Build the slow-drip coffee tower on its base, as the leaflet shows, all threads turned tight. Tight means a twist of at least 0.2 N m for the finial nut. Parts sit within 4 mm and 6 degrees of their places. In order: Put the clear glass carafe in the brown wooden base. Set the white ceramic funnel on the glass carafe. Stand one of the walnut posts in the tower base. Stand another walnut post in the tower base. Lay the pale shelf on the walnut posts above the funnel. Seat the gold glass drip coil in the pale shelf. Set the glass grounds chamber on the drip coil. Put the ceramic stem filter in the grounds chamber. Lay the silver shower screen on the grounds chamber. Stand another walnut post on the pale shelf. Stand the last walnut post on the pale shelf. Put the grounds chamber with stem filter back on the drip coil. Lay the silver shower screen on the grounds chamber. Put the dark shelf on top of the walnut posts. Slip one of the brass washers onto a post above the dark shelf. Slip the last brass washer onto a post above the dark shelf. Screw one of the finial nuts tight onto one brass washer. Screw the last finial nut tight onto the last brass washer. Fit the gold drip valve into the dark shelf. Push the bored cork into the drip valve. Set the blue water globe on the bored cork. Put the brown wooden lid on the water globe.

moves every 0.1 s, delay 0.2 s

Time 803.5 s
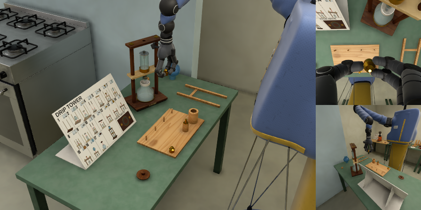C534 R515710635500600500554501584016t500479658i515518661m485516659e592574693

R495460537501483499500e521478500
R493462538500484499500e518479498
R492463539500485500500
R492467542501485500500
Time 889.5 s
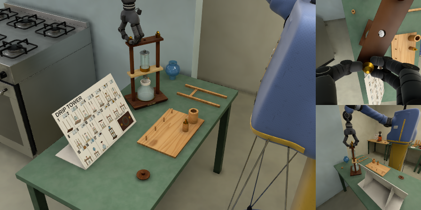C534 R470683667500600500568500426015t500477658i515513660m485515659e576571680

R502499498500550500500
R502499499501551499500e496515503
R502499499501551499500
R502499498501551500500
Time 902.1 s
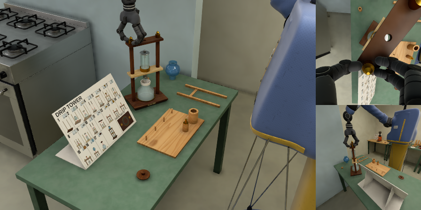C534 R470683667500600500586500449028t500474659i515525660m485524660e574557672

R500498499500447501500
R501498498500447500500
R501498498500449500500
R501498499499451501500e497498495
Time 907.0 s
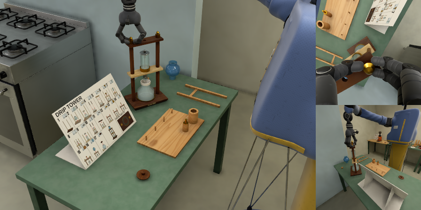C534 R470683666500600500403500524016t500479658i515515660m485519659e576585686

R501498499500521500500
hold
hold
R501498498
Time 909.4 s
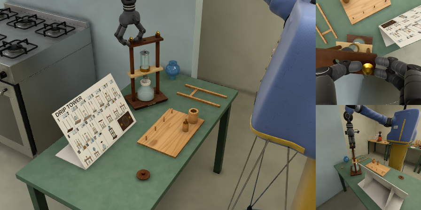C534 R470683665500600500420500441028t500474658i515524660m485524660e576576683

R500498498499450500500
R500498498500450500500
R500499499500450501500e496488491
R500498499500450501500
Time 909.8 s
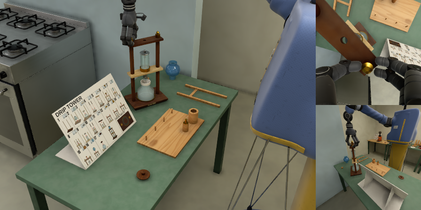C534 R470683665500600500481500402028t500474658i515525660m485524660e576570680

R501498498500449500500t500501500
R501498498500448500500e495486489
R501498498500448501500
R501497498500448501500
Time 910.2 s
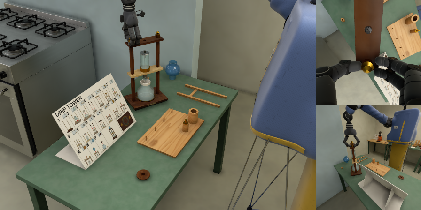C534 R470683665500600500554500416028t500474659i515525660m485524660e575564676

R501498499500455500500e495489488
R500498499500475500500
hold
hold
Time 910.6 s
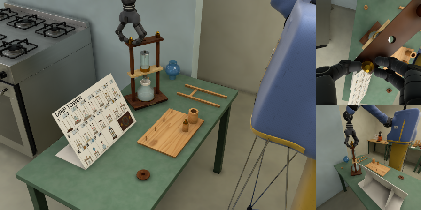C534 R470683665500600500595500469028t500474659i515525660m485524660e574556671

Rt500502500i500498500m500497500
Rt500510500i500490500m500495500e498509504
Ri500490500m500495500e498513507
Rt500498500i500495500m500495500
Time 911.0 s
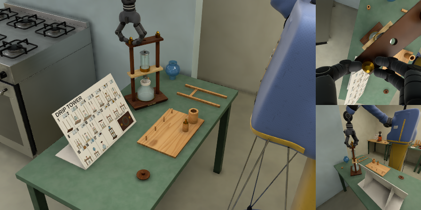C534 R470683666500600500596500471026t500475659i515524660m485523660e574556671

R502500498m500495500e498512506
R502500497m500495500e498515507
Rt500506497i500496498m500497498e498514506
R500499498500502500500t500512494i500492496m500495496
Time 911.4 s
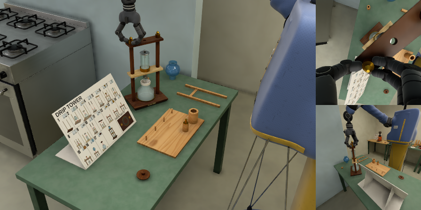C534 R470683665500600500596500471020t500475659i515518660m485517660e575559673

R500499498500513500500t500515493i500489495m500493495
R501498498501525500500
R501498498501530500500t500513494i500488495m500493497
R500498497500530500500
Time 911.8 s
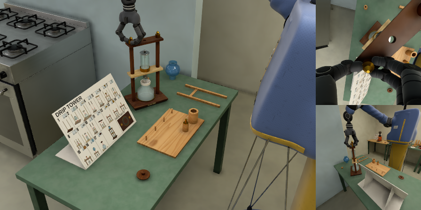C534 R470684666500600500591500459015t500478658i515516660m485514658e575562676

R500499496500524500500m500491496
R500498498500496500500m500489495
R500498498
hold
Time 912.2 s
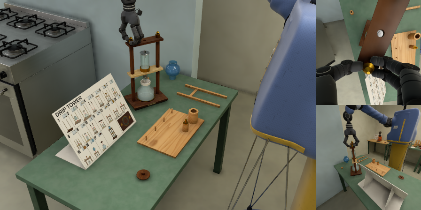C534 R471683666501600500572499431015t500478659i515514660m485517659e575566678

hold
hold
R501498499500500500500
hold
hold
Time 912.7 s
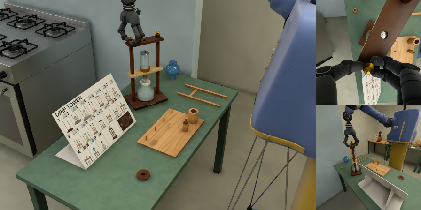C534 R470683666501600499579499439015t500478659i515514660m485517659e575566677

hold
R500498497501500501500t500512495i500493496m500489495
R500498497502500501500t500505498i500497498m500495498
Rt500499500i500501500m500501500
R501498497501500501500t500498500i500502500m500502500
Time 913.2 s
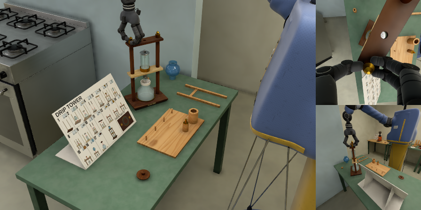C534 R470683666501600499579498438015t500478659i515514660m485517659e575566678

Rt500497500i500503500m500503500
Rt500496500i500504500m500504500
R500498497501497501500t500496500i500510500m500505500
R500498498501495501500t500497499
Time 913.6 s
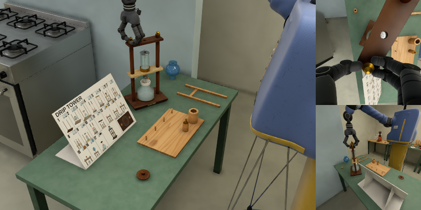C534 R471683666500600500579500438020t500475659i515516660m485519660e576566678

R501499499500496500500t500501500i500506500
R501499499t500502500
hold
hold
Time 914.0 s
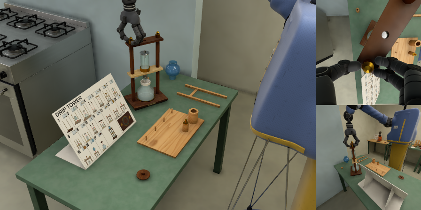C534 R470683666499600501582501442030t500472659i515524660m485523660e576565678

hold
hold
R501498498
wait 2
Rt500505500i500496500m500496501
R500498498t500507500i500493500m500494501
Rt500504498i500497499m500498499
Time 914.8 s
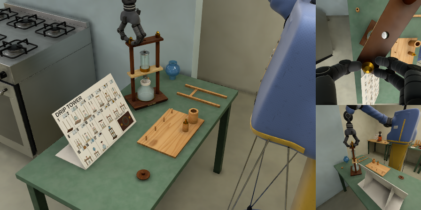C534 R470683666499600500582501442028t500474659i515525660m485524660e576565678

Rt500506496i500496497m500497497
R501499497t500510493i500494495m500494495
Rt500511493
R501498496t500513494i500492498m500493498
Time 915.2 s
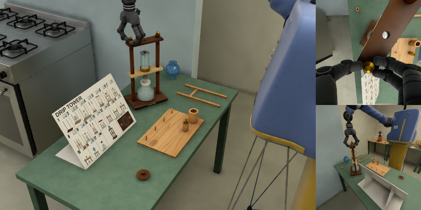C534 R470683666499600500582501442019t500477658i515519658m485519658e576565678

R501498496501503500500i500492498
R501498496501514500500m500493498
R500499497500526501500
R500499497500532501500
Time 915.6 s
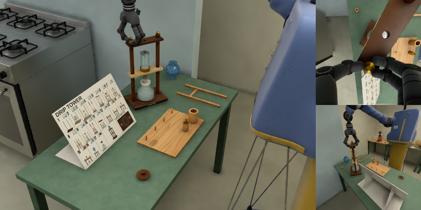C534 R470683666500600501579501439016t500479658i515518658m485517658e575565677

R500499497500532501500m500492497
R500499496501524501500e498508502
R500499496501517500500
R499499496500513500500
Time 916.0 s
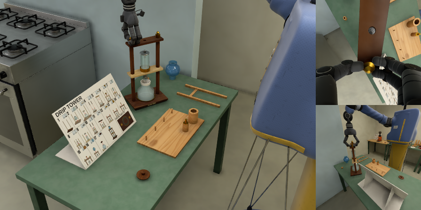C534 R470683666500600500547500412017t500479658i515517659m485518658e576570680

R499499496500512501500
R499499496501511501500
R499498496501513500500
R499498495500520500500i500497498m500490495e496500497
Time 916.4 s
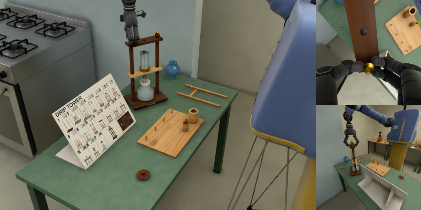C534 R470683666500600500530500405015t500479658i515515658m485519659e576571681

R498498495501527501500e496495495
R498498496501523501500e496499497
R499498496501516500500
R499497496500512500500t500514494i500497499m500487494
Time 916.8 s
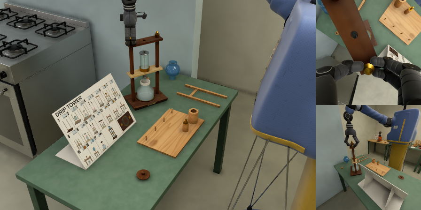C534 R470683666500600501500501400014t500480658i515513657m485519659e576570680

R498497496500512500500
R499497496501512501500
R499498496501512501500
R499498497500512500500e496500497
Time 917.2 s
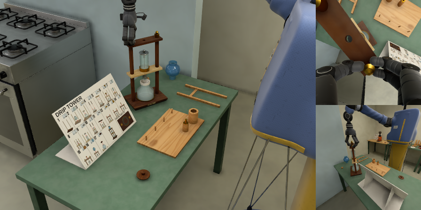C534 R470683666500600500483500402014t500480658i515512658m485520660e576571681

R498498497500511500500t500513493i500501500m500485492e494495493
R497498496501511500500e494495493
R498498497501512500500e495499496
R498498497501512500500t500511494m500486492
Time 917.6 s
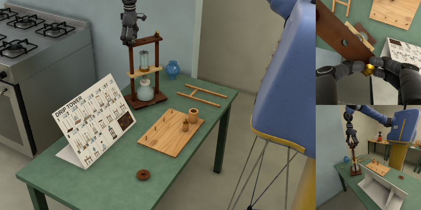C534 R471683666499600500467500406013t500480658i515512657m485520660e576570680

R499498497500510500500
R499497497500506500500
Rt500512494
hold
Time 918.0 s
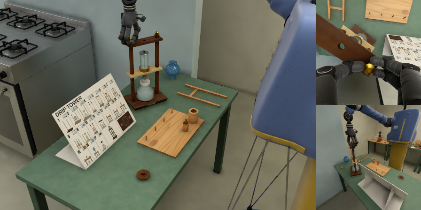C534 R471683666499600501454500411013t500480658i515512657m485519659e576570680

hold
R501498498
hold
hold
R500498498
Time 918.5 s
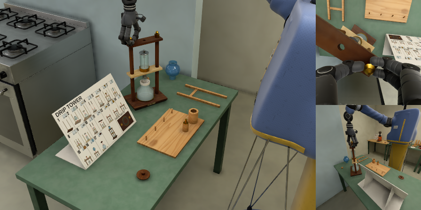C534 R471683666499600501453500412013t500481658i515513657m485520659e576570680

R501498498
hold
Ri500500501m500485492
hold
Rt500508496m500489494
R499498497t500502499m500496499
R498497497500501500500t500499500i500501499m500501500
Rt500498500i500503500m500502500
R499498498500496500500t500497499i500504499m500504499
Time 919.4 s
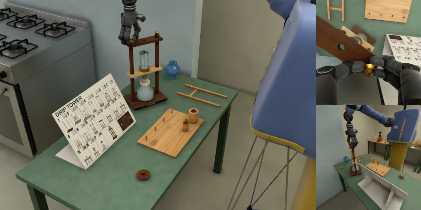C534 R471683666500600500453500412014t500480659i515513658m485520660e576570681

R499498498500480500500t500496500i500506500m500505500
R499498498500463500500t500496500i500509501m500503500
R500498498500455500500t500497500i500507502e495488490
R501498499500454500500i500505502
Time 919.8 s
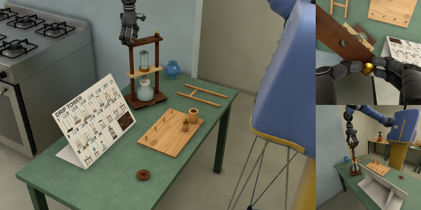C534 R470683666500600500470500404023t500475659i515518658m485524659e576570680

R501498499500454500500t500500499
R501498499500454500500t500501500
R501499499500454500500e495487489
R501498498500458500500
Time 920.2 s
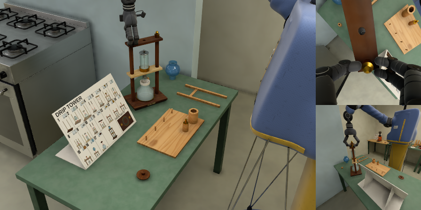C534 R470683665500600500538500407028t500473658i515524660m485525660e575564676

R500497498500475500500
hold
hold
hold
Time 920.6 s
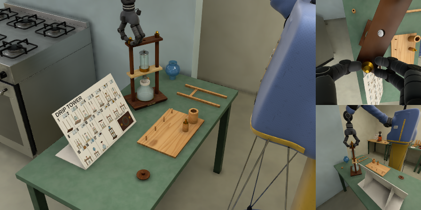C534 R470683665501600500576500435028t500474659i515524660m485525660e574558672

Rt500505500i500495501m500496501
R500499498t500507500i500494501m500493501e498510504
Rt500503498i500498499m500498499e498513506
Rt500506496i500497497m500497497e498513506
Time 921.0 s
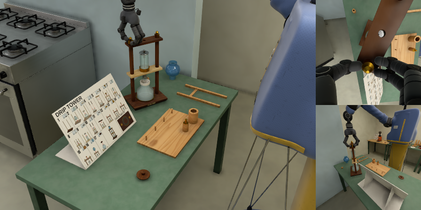C534 R470683666500600500576500435024t500476659i515522660m485523660e574558672

R501499497t500510493i500494495m500495495
R500499496t500511494m500494497
Rt500512495i500493498m500493498
R500498496501502501500i500493498
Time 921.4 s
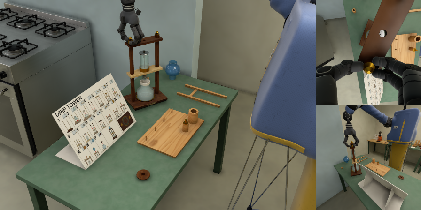C534 R470683666500600500576499435016t500479657i515517657m485518657e574561675

R500498497501513501500t500512495i500492498m500493499
R500498496501526500500t500512494m500492498
R500499496500532500500m500492497
R500499497500533501500
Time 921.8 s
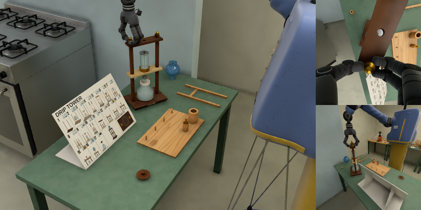C534 R470683666500600500567500426015t500480658i515517658m485518658e574562675

R500499497501534501500e498509503
R500498498500495500500e496502498
Rm500489495
hold
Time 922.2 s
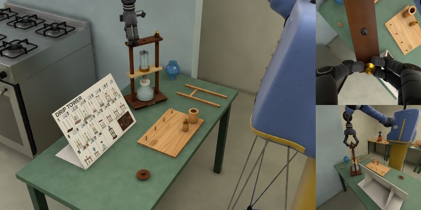C534 R470683666500600500531500405015t500480658i515515658m485520659e575566678

R500498496
hold
R500498496501501500500
R500498496501508500500
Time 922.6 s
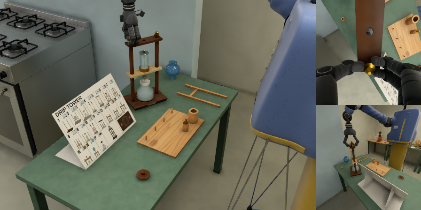C534 R470683666500600499547499411014t500480658i515515658m485520660e575566678

R500498496501515500500
R500498496501519500500
R500498497501521500500i500497499m500488494
R500498496500521500500
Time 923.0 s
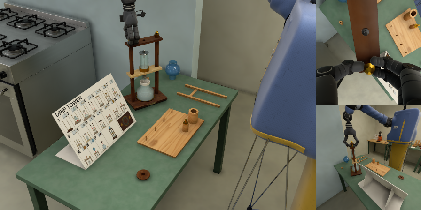C534 R470683666500600499533499406014t500480658i515513658m485520660e575567678

R500498496500521500500t500513494i500496499m500486494
R500497496500521499500e496506499
R500497496501520499500
R499498496501515500500
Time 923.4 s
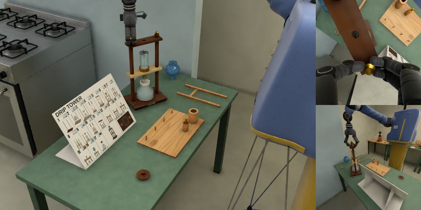C534 R470683666500600499504499400013t500481658i515512658m485520660e576570680

R499498496501510500500t500512494i500498499m500486493
R499498497500508500500i500500499m500486493
R499498496500508500500t500511494
R499498496501508500500i500501500
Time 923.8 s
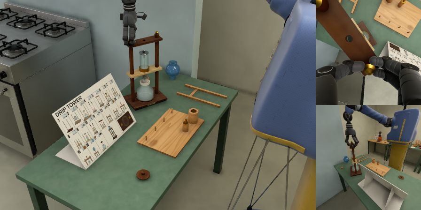C534 R471683666500600500485500401013t500481659i515511658m485520660e576571681

R499498496501508500500m500487492
R499498496501508500500e495500497
R499498497500507500500m500486492e495496495
R498498497500507500500
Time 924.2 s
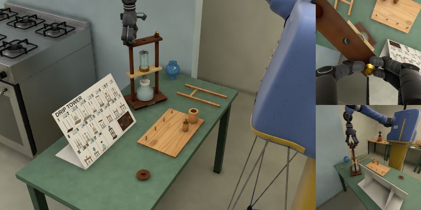C534 R471683666500600499474499403013t500481659i515512658m485521660e576572681

R499498497501507500500e494497494
R499498497501507500500
R499498496501507500500t500512494i500498500m500486492
hold
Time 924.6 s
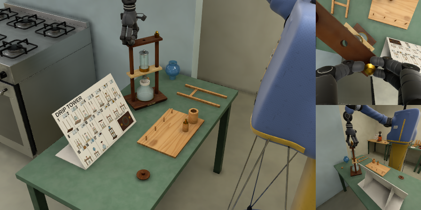C534 R471683666500600499465499406013t500481659i515513658m485520660e576570680

hold
R499498497500512499500m500485492
R499498496500523499500t500513493
R499498496501527500500e496504499
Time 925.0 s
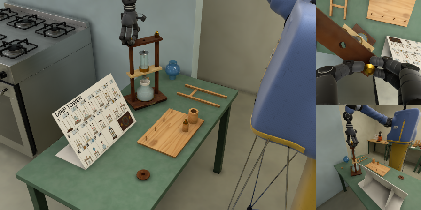C534 R471683666500600500459500409013t500481659i515512658m485520659e576570680

R499498497501527500500e496495495
R499497497500528500500
R499497497500527500500e497505500
R499498498500517500500
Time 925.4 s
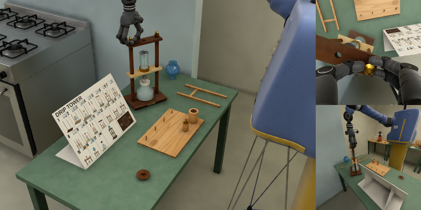C534 R471683665500600500428500431012t500481659i515510658m485520659e575570680

R499498498500507500500
hold
R501498498500499500500
hold
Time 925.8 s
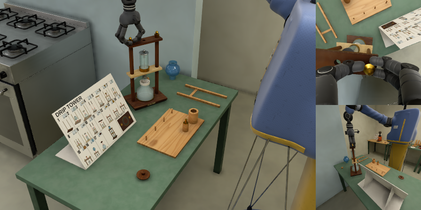C534 R471683665500600499416500446013t500481659i515512659m485520660e576571681

hold
Rm500484491
hold
R500498498501505500500
R500498497501517500500
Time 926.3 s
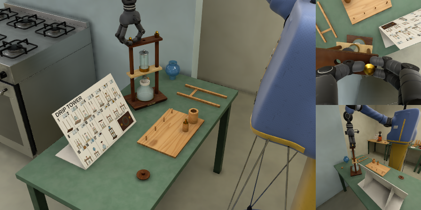C534 R471683665500600499417499445013t500481659i515512659m485520660e576571681

R500498497501526499500e496499496
R499498497500530499500e494497494
R499498497500531499500
R499498498501530500500e495508500
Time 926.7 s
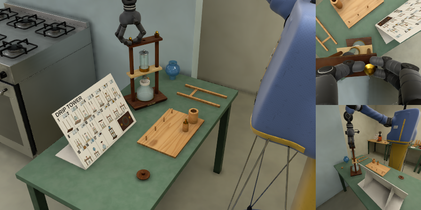C534 R471683665500600499405500468012t500481659i515512659m485521660e576571681

R499499498501525500500e496502498
R500498498500514500500
R500498499500505500500i500502501m500482490
R500498499
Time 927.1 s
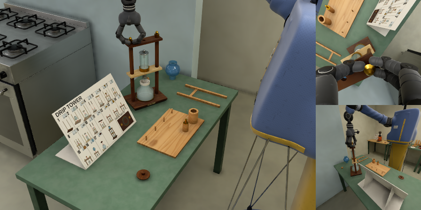C534 R470683665500600500400500506011t500482659i515510658m485521659e575571680

hold
Rt500508496i500501501m500489495
Rt500501499i500501500m500498499
Rt500499500m500501500
Rt500497500i500503500m500502500
Rt500496500i500505500m500503500
Rt500493501i500511501m500506500
Rt500486499i500521501m500514504
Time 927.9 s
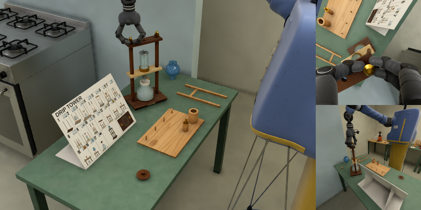C534 R470683664500600500400500508015t500480659i515511658m485523660e575571680

Rt500485502i500527504m500514507
Rt500488503i500517504m500509505
Rt500494502i500507503m500509504
Rt500498501m500509503
